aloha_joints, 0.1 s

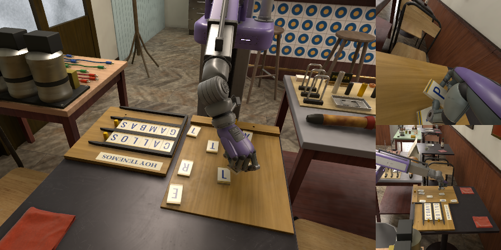R joints -7 73 147 35 -52 -65, 695 172 55, -1 0 -100, 57 82 0, 14, tips 17 24 104, 17 73 105, 6 33 76, -8 29 69, -17 31 61. Torso joints 683. Base. Camera 1223 161 545, -80 -21 -57, -28 96 3
[-0.119, 1.268, 0.147, 0.613, -0.906, -1.139, 0.15, 0.017, 0.024, 0.104, 0.017, 0.073, 0.105, 0.006, 0.033, 0.076, -0.008, 0.029, 0.069, -0.017, 0.031, 0.061, 0.683, 0.000, 0.000, 0.000]

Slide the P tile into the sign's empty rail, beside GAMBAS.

[-0.080, 1.258, 0.125, 0.555, -0.818, -0.996, 0.11, 0.017, 0.027, 0.103, 0.018, 0.070, 0.104, 0.006, 0.034, 0.076, -0.008, 0.029, 0.068, -0.016, 0.031, 0.062, 0.683, 0.000, 0.000, 0.000]
